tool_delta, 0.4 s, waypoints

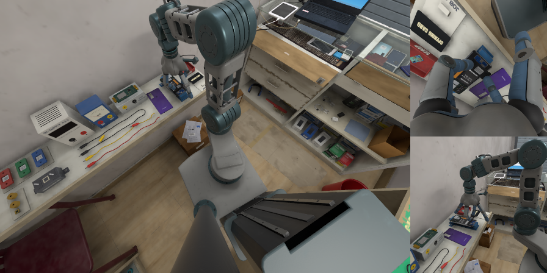R -136 526 518, 0 100 0, -75 0 -67, 37, tips 0 -28 157, 101 0 155, 0 28 157, -109 0 151. Base. Camera 1452, 0 92 40, 100 0 0

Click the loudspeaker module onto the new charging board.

R504500504500501500485t500515494i499500501m500476489r499500500 B500500500
